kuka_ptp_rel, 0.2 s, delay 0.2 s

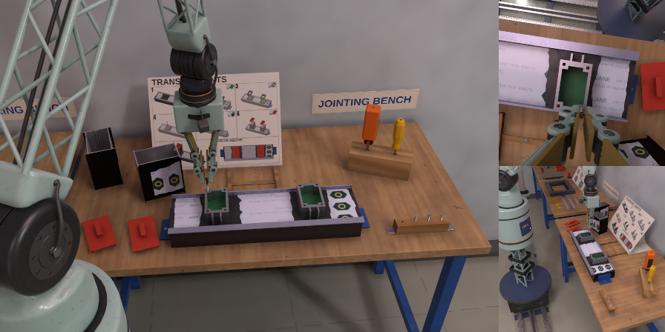R joints -18 40 129 0 11 -26, 586 176 158, 0 0 -100, -69 73 0, 7. Torso joints 229. Base. Camera -130 -600 993, 60 52 -61, 64 -77 -3

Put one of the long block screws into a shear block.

PTP_REL {A1 0.01, A2 0.45, A3 0.04, A4 -0.03, A5 -0.49, A6 0.02}
GRIP(0.0)
